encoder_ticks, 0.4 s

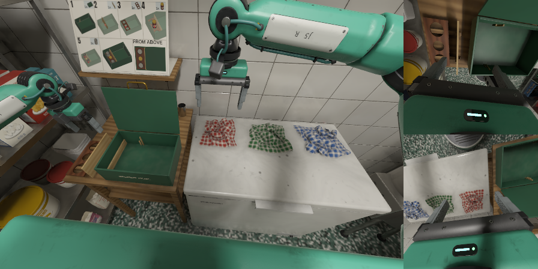R joints 107 20 -86 102 -72 96 -97, 501 -7 406, 0 0 -100, 0 100 0, 110. L joints 42 79 -37 102 -90 92 15, 506 520 230, 3 -14 -99, -6 -99 13, 110. Torso joints 745. Base. Head 6 49. Camera 133 10 683, 65 6 -75, 10 -100 0
3271,2281,1067,3210,1230,3141,946,110,2523,2951,1623,3204,1022,3093,2219,110,745,0,0,2048,2112,2603

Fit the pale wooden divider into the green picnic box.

3270,2281,1067,3210,1230,3141,946,110,2533,2975,1567,3207,972,3086,2237,110,745,0,0,2048,2114,2603
